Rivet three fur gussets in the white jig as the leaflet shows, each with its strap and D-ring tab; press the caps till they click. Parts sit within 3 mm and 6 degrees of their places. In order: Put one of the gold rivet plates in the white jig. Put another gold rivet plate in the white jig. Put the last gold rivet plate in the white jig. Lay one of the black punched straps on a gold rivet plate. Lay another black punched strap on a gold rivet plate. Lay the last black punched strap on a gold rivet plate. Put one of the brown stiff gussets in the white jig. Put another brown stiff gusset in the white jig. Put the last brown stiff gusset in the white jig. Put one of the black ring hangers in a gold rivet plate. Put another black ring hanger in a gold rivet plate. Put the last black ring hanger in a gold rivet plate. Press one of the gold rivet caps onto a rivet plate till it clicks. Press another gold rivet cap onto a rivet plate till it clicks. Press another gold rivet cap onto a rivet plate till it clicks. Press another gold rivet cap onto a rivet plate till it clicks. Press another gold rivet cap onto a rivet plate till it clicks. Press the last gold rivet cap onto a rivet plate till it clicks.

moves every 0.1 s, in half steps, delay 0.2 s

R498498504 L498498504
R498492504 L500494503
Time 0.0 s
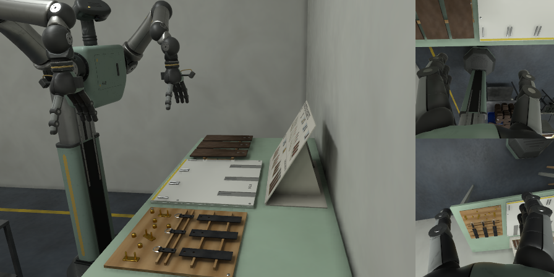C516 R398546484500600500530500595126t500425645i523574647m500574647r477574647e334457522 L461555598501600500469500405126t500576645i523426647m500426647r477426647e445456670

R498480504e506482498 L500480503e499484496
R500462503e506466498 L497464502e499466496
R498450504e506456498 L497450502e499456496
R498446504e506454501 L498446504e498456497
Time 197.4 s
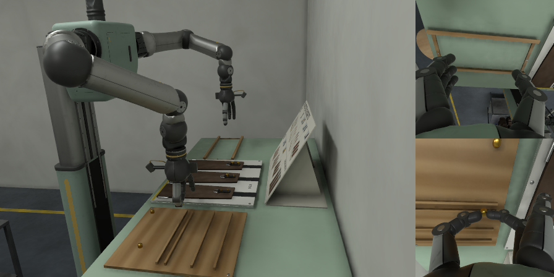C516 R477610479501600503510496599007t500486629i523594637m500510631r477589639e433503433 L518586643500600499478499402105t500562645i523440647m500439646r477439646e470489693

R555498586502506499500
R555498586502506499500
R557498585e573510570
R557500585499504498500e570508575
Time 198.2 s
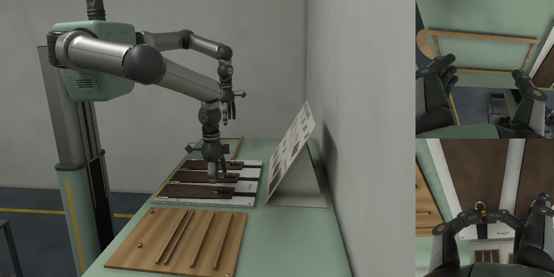C516 R501610516501600503517497598007t500486629i523594637m500510631r477587641e461507459 L518586643500600499478499402105t500562645i523440647m500439646r477439646e470490693

R552500578
R546504570500504497500
R526514543
R510518517
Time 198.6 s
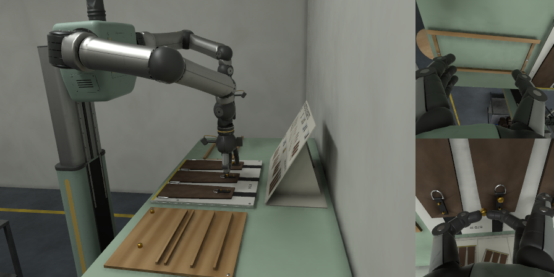C516 R513610535501600504520496598007t500486629i523594637m500510631r477587641e471509478 L518586643500600499478499402105t500562645i523440647m500439646r477439646e470490693

R501512502
hold
hold
R496498498500500500500
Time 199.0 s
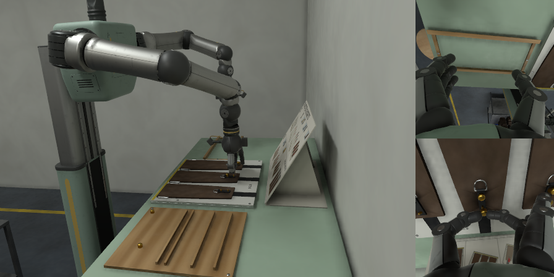C516 R517614541502600504521496598007t500486629i523594637m500510631r477587641e473512486 L518586643500600499478499402105t500562645i523440647m500439646r477439646e470490693

R497500500
R496502498
R496504495498500501500
R496506495
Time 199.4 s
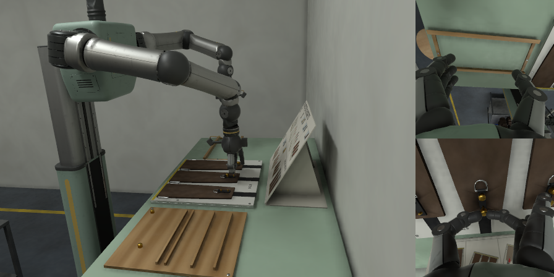C516 R517614541502600504521496598007t500486629i523594637m500510631r477587641e473512486 L518586643500600499478499402105t500562645i523440647m500439646r477439646e470490693

R497506500
R497506500
R497506500
R497504500
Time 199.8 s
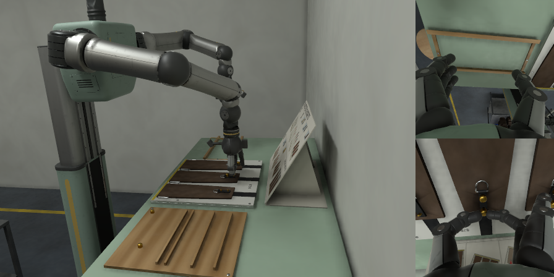C516 R517615540501600503522497598007t500486629i523594637m500510631r477587641e473513487 L518586643500600499478499402105t500562645i523440647m500439646r477439646e470490693

R496504498
Rt500502499m500495496
hold
hold
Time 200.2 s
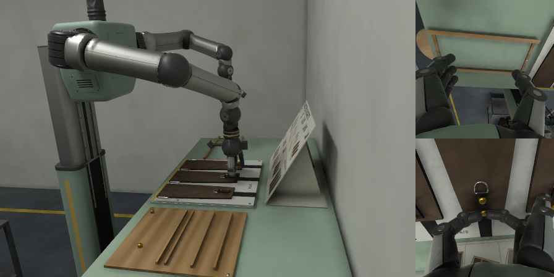C516 R517617541501600503521497598007t500486629i523594637m500510631r477587641e473514487 L518586643500600499478499402105t500562645i523440647m500439646r477439646e470490693

hold
hold
hold
R498498497
hold
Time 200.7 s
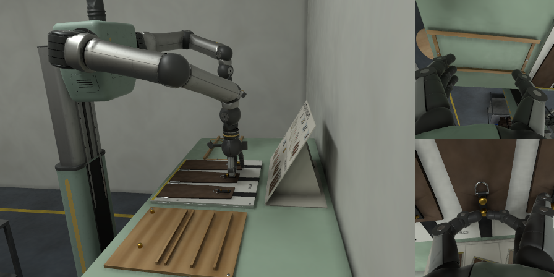C516 R517617541501600503521497598007t500486629i523594637m500510630r477587641e473514487 L518586643500600499478499402105t500562645i523440647m500439646r477439646e470490693

hold
R496500498
Rt500503499m500494497
R496502498t500505498i500499501m500491495r500498501
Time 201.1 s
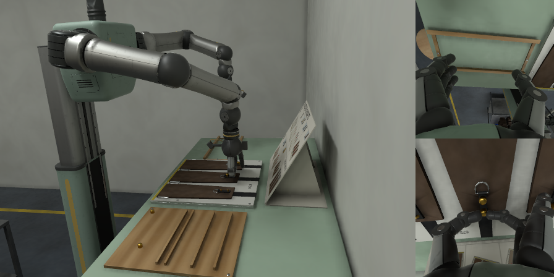C516 R517617540501600503521497598007t500486629i523594637m500510630r477587641e473514487 L518586643500600499478499402105t500562645i523440647m500439646r477439646e470490693

R496506498t500506497i500497502m500489494r500497502
R496510498r500496502
R496512498i500497502r500496502
R496512498i500496502
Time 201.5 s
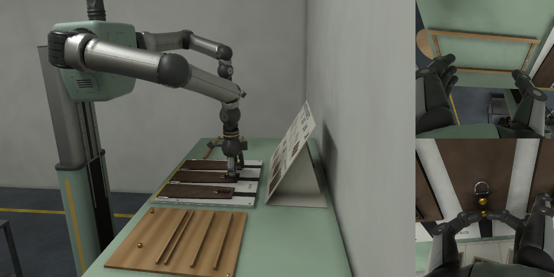C516 R517617540501600503522497598007t500486629i523592638m500510630r477586642e473514487 L518586643500600499478499402105t500562645i523440647m500439646r477439646e470490693

Ri500496502r500496502
Ri500496502
Ri500495503r500497501
Ri500494503m500490495r500498501
R495506496t500505499m500491496r500498501
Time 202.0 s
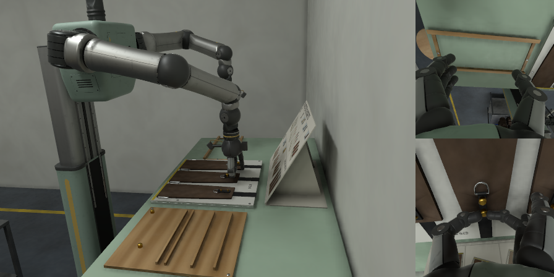C516 R517617541502600503521497598007t500486628i523586641m500510630r477580644e473514487 L518586643500600499478499402105t500562645i523440647m500439646r477439646e470490693

R495500496t500504499m500492496e504492505
R496496498i500496501m500493497e504490505
R496494498t500503499e502494503
R496494498i500499500r500501499e500502503
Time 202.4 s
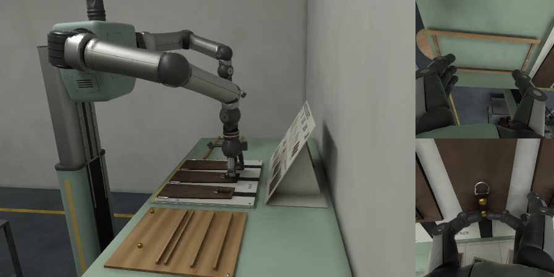C516 R517617540501600503522497598007t500486629i523581644m500510630r477578645e473513487 L518587643500600499478499402105t500562645i523440647m500439646r477439646e470490693

Ri500503499m500494497r500503498e501502504
Ri500504499r500504498
Ri500504498r500504498
Ri500503499m500495497r500504498
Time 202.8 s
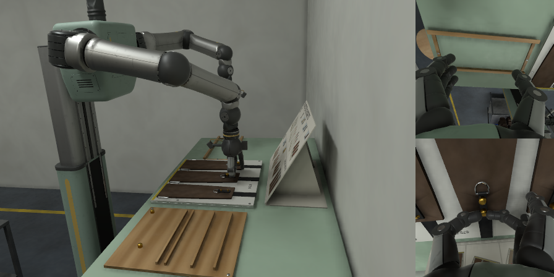C516 R517617540501600503522497598007t500486629i523580644m500510630r477580644e473513487 L518586643500600499478499402105t500562645i523440647m500439646r477439646e470489693

Ri500503499
Ri500502499r500503499
R498500497
R498504497
Ri500501499r500500499
hold
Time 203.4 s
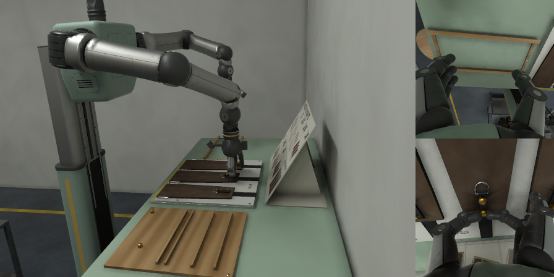C516 R517617540501600503521497598007t500486629i523585642m500510630r477586642e473513487 L518586643500600499478499402105t500562645i523440647m500439646r477439646e470490693

hold
Rt500501500m500497499r500501500
Rt500500501i500499500m500499500r500500501
Rt500499500m500501500
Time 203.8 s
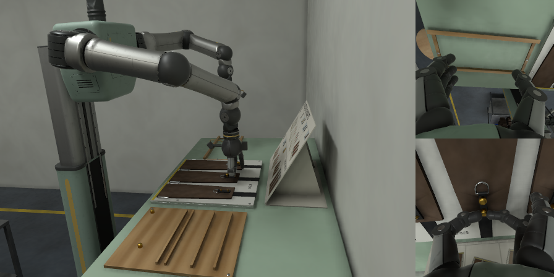C516 R517617540501600503521497598007t500486629i523585641m500510630r477585641e474513487 L518586643500600499478499402105t500562645i523440647m500439646r477439646e470490693

hold
Rt500498500m500501500
R497500500t500498500i500501500m500502500
Rt500495500m500505500
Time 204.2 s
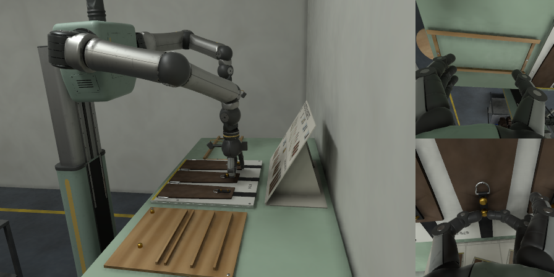C516 R517617540501600503521497598009t500486629i523584641m500512630r477585642e473513487 L518586643500600499478499402105t500562645i523440647m500439646r477439646e470490693

Rt500496500m500505500
Ri500505497r500506496
Rt500499500i500510494r500511493
R497490500i500512492r500512492
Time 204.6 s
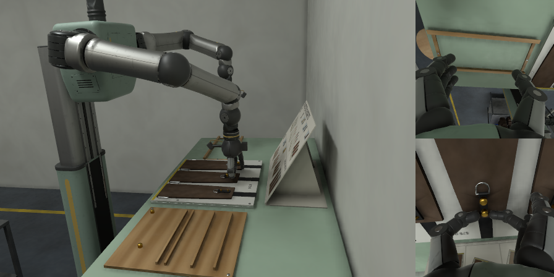C516 R517617540501600503522497598017t500482629i523585641m500516630r477585642e473513487 L518586643500600499478499402105t500562645i523440647m500439646r477439646e470490693

R496478498i500511492r500510492
R489468485i500508494r500506495
R475466466i500505496
R460474442
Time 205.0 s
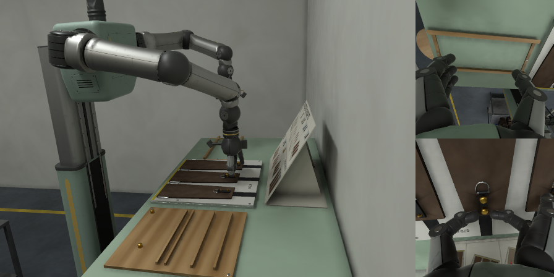C516 R516615540501600503521497598019t500481629i523598633m500517630r477598634e474512486 L518586643500600499478499402105t500562645i523440647m500439646r477439646e470490693

R447488425i500501499r500504496
R439496413501500502500
R436498408r500503497e452488414
R434498410r500503498
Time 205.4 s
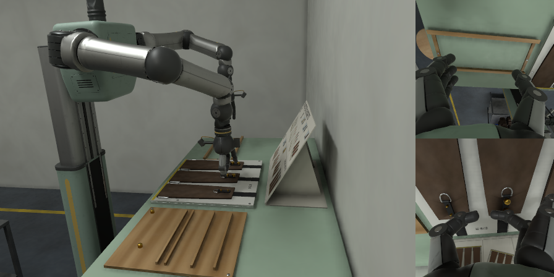C516 R508610527502600503521497598019t500481629i523601630m500517630r477600632e469509472 L518586643500600499478499402105t500562645i523440647m500439646r477439646e470490693

R437498410i500502498
R436500408r500503497
R436500408
R434500410
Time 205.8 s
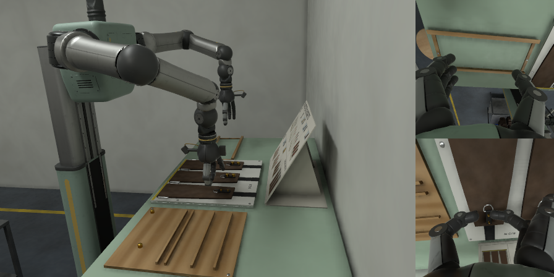C516 R493610504501600503521497598019t500481629i523601631m500517630r477602630e453506449 L518586643500600499478499402105t500562645i523440647m500439646r477439646e470490693

R436500413e422486441
R437500410e418484446
R437498410e412488450
R436500408e408488456
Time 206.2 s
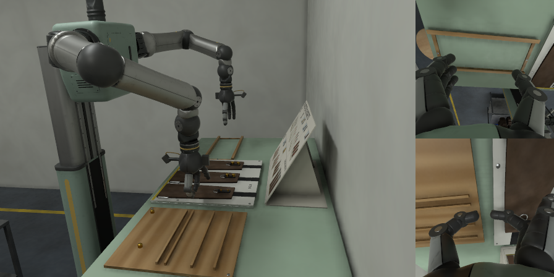C516 R481610487501600503521496598019t500481629i523601631m500517630r477603629e439505437 L518586643500600499478499402105t500562645i523440647m500439646r477439646e470490693

R437500410
R438498412
R435498411
R435500411
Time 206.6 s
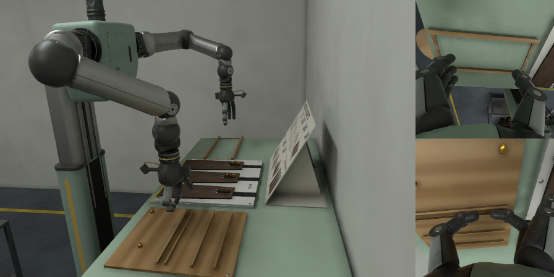C516 R466610465502600503521496598019t500481629i523601631m500517630r477603629e413501425 L518586643500600499478499402105t500562645i523440647m500439646r477439646e470490693

R436500408
R440504415
R447514427
R461524447
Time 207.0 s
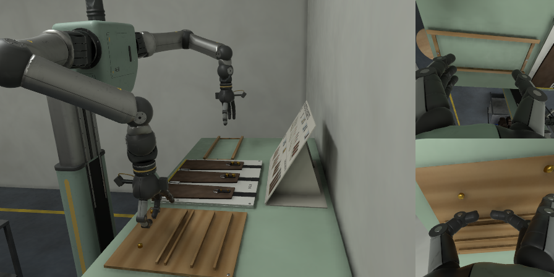C516 R455611447502600503521497598019t500481629i523601631m500517630r477603629e397500423 L518586643500600499478499402105t500562645i523440647m500439646r477439646e470490693

R483528477
R496524495
hold
hold
